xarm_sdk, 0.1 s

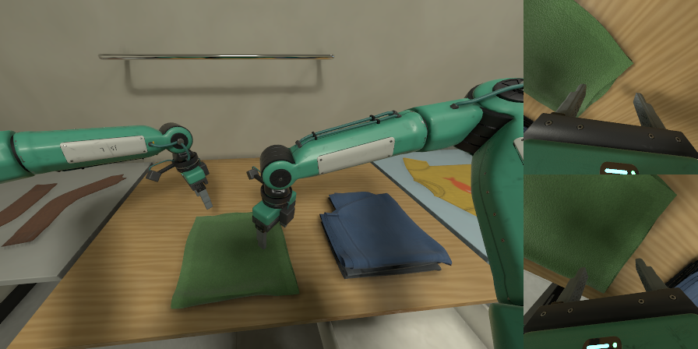R 435 -70 874, 0 0 -100, 67 -74 0, 80. L 582 137 883, -5 -16 -99, 85 51 -13, 80. Base. Head -6 34. Camera 143 -9 1269, 82 -8 -57, -10 -99 0
right.set_servo_cartesian([435.3, -70.2, 874.1, -179.9, -0.2, 42.4])
right.set_gripper_position(622)
left.set_servo_cartesian([581.5, 137.1, 883.3, -172.8, 6.7, 121.7])
left.set_gripper_position(615)
base.move(0.0, 0.0, 0.0)
head.move(-5.8, 34.5)

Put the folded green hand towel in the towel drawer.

right.set_servo_cartesian([419.1, -57.9, 871.3, -179.9, -0.1, 35.9])
left.set_servo_cartesian([581.8, 126.5, 881.5, -176.7, 6.6, 103.0])
head.move(-5.7, 34.6)
